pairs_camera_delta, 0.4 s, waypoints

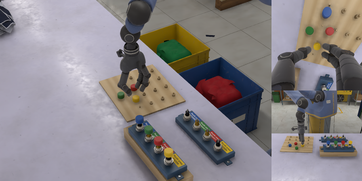R -5 -8 1862, 6 78 62, 76 -44 48, 33, tips 0 -29 177, 15 27 179, -15 27 179. Base. Camera 2124, -4 -78 -62

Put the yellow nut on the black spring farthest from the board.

position x=+3 y=+34 z=+23 rotation rx=+0.0 ry=+0.0 rz=+0.1 grip=+1 thumb thumb_x=+0 thumb_y=+0 thumb_z=+0 index index_x=+0 index_y=+0 index_z=+0 middle middle_x=+0 middle_y=+0 middle_z=+0 | base forward=+0 left=+0 turn_left=+0.0
